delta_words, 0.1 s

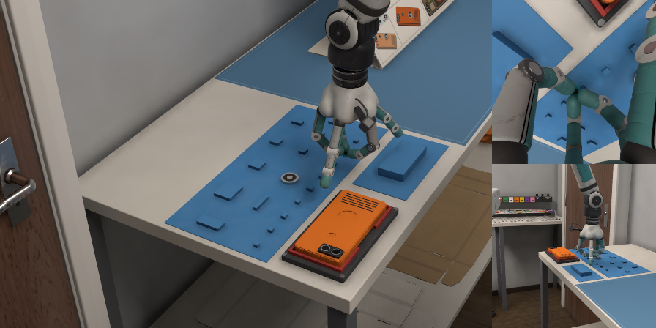R 129 835 1229, -3 100 -3, -73 -1 68, 8, tips 0 -12 133, 107 -35 135, 7 10 133, -7 10 133, -109 -35 133. Base. Camera 874, -4 57 82, 100 6 0

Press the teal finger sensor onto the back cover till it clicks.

R left 12 up 6 near 56 cw 3 close 3t500501499i504499497m498498500r502498499l501500501
